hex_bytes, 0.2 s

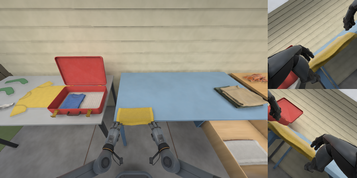R 130 662 274, -13 75 65, -14 -66 74, 60, tips 17 9 124, 27 85 125, 6 85 124, -16 83 122. L -107 666 274, 12 74 66, -12 67 -73, 62, tips 17 -8 124, 27 -87 125, 6 -86 124, -16 -84 121. Base. Head 0 43. Camera 1507, 0 68 73, 100 0 0

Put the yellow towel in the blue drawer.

7FA82884B79A7F77FB21F8007C48017FC8418018008308017F98677F47FC7E78518647F980622680082C8018007D78018007D28017F97A3801800800800800800
